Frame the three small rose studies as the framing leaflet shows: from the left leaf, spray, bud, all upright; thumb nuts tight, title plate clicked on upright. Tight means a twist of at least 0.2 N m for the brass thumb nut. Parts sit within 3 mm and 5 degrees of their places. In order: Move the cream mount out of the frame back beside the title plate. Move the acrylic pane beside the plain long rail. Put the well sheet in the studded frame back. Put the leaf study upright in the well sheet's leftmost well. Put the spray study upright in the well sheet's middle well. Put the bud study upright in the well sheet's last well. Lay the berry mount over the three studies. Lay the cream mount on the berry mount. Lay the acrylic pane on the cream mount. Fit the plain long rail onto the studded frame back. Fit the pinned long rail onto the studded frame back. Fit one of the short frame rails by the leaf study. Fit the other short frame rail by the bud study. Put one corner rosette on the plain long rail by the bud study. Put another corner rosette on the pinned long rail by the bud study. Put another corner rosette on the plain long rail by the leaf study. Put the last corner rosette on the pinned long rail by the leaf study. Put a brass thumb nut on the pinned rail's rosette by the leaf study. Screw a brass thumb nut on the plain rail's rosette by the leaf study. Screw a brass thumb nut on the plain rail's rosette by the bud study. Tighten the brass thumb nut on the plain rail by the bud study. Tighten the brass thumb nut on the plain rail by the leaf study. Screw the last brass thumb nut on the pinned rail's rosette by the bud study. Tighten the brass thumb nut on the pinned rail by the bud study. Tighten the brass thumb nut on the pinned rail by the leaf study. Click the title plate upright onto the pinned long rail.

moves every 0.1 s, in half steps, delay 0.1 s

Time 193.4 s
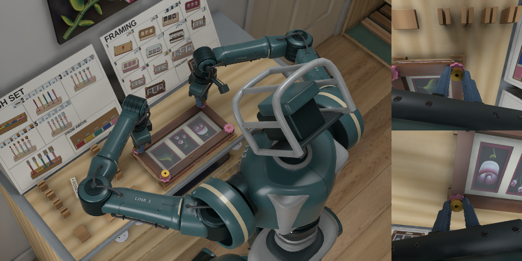C557 R515885531499600499436499423023e588833548 L465886485499600500473500596024e445827412

R500500500499612499500 L500500500500612500500e500494500
R500500500500614500500 L500500500500614500500
R500500500500614500500 L499500501500614500500
R499500499500612500500 L499500501500612500500
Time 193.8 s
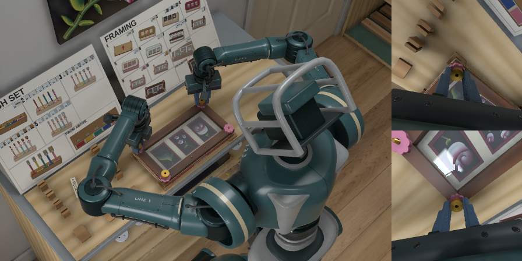C557 R515885531499600498400499497023e588834548 L465886484500600500554500584024e445826411

R499500499500612500500 L499500501501612501500
R499500499500612500500e500502500 L499500501501614501500
R499500499500612500500 L499500501500614500500e500492503
R500500500500612500500 L500500503500612500500
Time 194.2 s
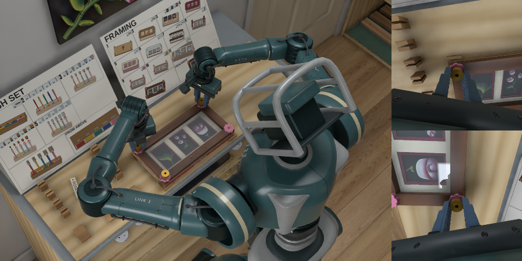C557 R515885531499600499430500572023e588835548 L465886484500600501599499517024e445826411

R499500501499614499500 L500500503501612501500
R499500501499614499500 L500500503501614501500
R497500500499612501500 L500500503501614501500
R499500501499612501500 L501500501500614500500
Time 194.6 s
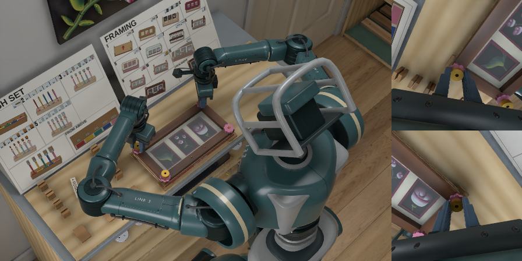C557 R515885531499600499506501600023e588837547 L464886484501600501578500438024e445826411

R499500501500612500500 L501500501500614500500
R499500501500614500500 L501500501500614500500e500492503
R499500501500614500500 L501500501500612500500
R499500501500612500500 L501500501500612500500
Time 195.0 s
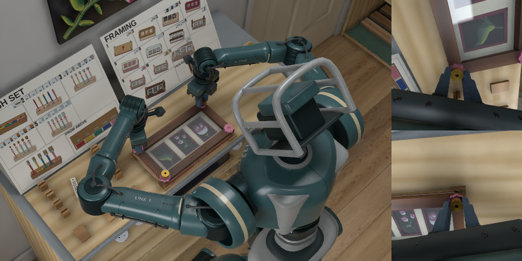C557 R515885531499600500578501562023e588839547 L464886484501600500506500400024e445825412

R500500500500612500500e499504499 L501500501500614500500
R500500500499614501500 L501500501500614500500
R500500500499614501500 L503500500500614500500
R500500500500612500500 L503500500500612500500
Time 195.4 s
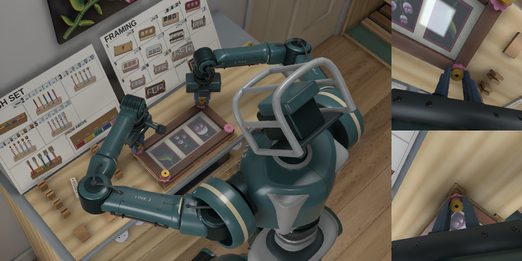C557 R515885531499600500599501484023e588840546 L464886485501600499430500429024e445825412

R500500500500612500500 L503500500500612500500
R500500500499612501500e497508497 L503500500500614500500e500494500
R500498500497606500500 L501500499500606500500
R500498500499568499500 L501500499500566500500
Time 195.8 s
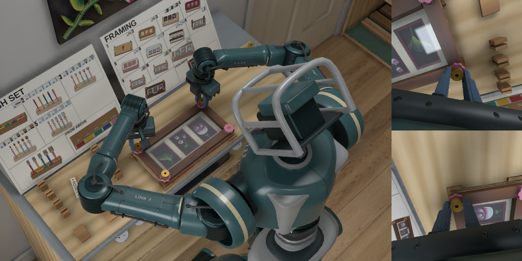C557 R515885531500600499556500417023e587843546 L465886485500600499400500502024e445824413

R500498500500524500500 L501500499500524500500
hold
R500498500500500500500
R500498500500500500510 L500500500500500500510
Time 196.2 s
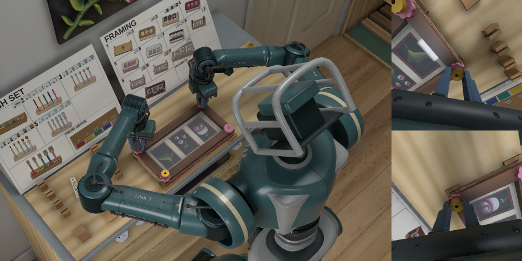C557 R515885531500600499547499412023e587843546 L465886485500600499401500513024e445824413

R500498500500500500508 L500500500500500500508
hold
hold
R500502500500492500500 L500500500500492500500
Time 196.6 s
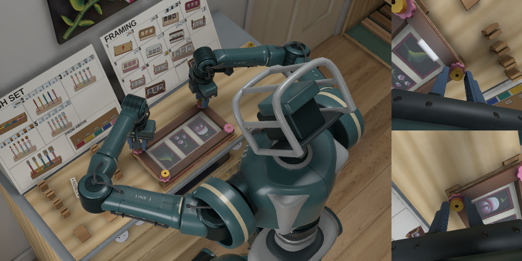C557 R515885531500600499547499411031e587843546 L465886485500600499401500513032e445824413

R500502500500454500500 L500500500500456500500
R500500500500414500500 L500500500500414500500
R500500500500394500500 L500500500500394500500
R500500500500390500500 L499500499501390499500
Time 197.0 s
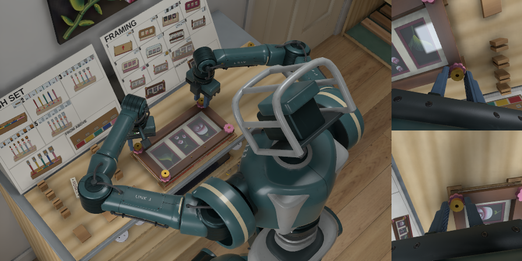C557 R515885531500600499585500447031e587841546 L465886485500600499408500462032e445825413

R500500500501388501500 L499500499501390499500e498496493
R500500500501390501500 L500500500500390500500
R500500500500390500500 L501498501500392500500
R500500500500390500500 L501500501500392500500
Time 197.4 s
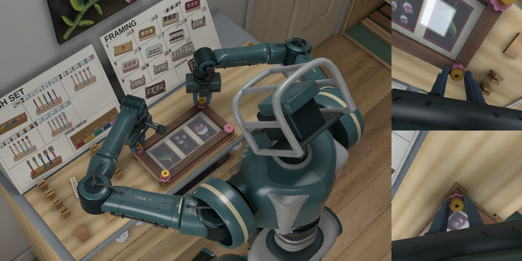C557 R515885531499600499596501526031e588839547 L465886485501600500464500407032e445825412

R500500500500390500500 L499500499500390500500
R500500500500388500500 L500500500500390500500
R499500501500388500500 L500500500500390500500
R500500500501390501500 L500500500500390500500e500498500
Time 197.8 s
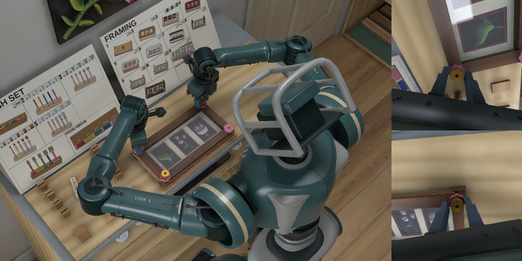C557 R515885531499600499546501589031e588837547 L465886485501600500544500410032e445826412

R500500500501390501500 L500500500500390500500
R500500500500390500500 L500500500501390499500
R500500500500390500500 L500500500501392499500
R500500500500390500500 L500500500500392500500
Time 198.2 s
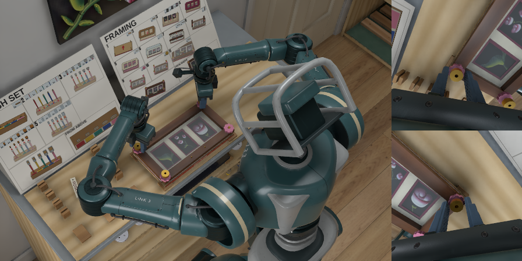C557 R514885531499600499467501594031e588835548 L465886485501600501595500470032e445826411

R500500500500388500500 L500500500500390500500e500494503
R500500500500388500500 L500500500500390500500
R500500500500390500500 L500500500500390500500
R500498500500390500500 L500500500500390500500
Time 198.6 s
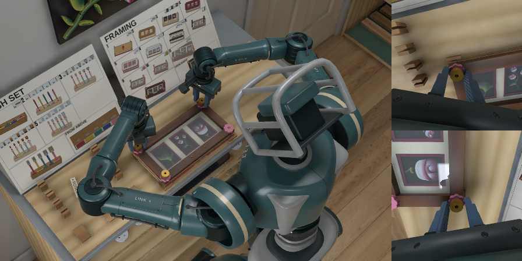C557 R515885531499600499408500540031e588834548 L465886485500600501587500549032e445826411

R500500500500390500500 L500500500500390500500
R501500499500390500500 L500500500500390500500
R501500499500388500500 L500500500499390499500
R500500500500388500500 L500500500499390499500
